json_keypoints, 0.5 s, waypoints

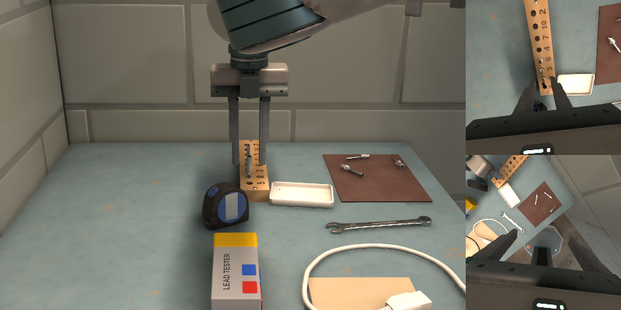R 438 62 326, 0 0 -100, 0 -100 0, 128. L 623 307 64, -1 0 -100, -66 -75 1, 36. Camera -26 910 445, 69 -60 -39, -66 -75 0
{"right": {"points": [438.0, 62.4, 446.0, 437.9, 136.1, 325.9, 437.9, -11.9, 326.1]}, "left": {"points": [623.7, 307.2, 183.8, 604.3, 285.7, 64.0, 641.0, 328.0, 63.6]}}

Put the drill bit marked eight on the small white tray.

{"right": {"points": [438.0, 62.2, 445.9, 438.1, 136.1, 325.8, 438.1, -11.9, 325.9]}, "left": {"points": [623.7, 307.0, 171.8, 604.7, 285.6, 51.9, 641.5, 327.9, 51.6]}}
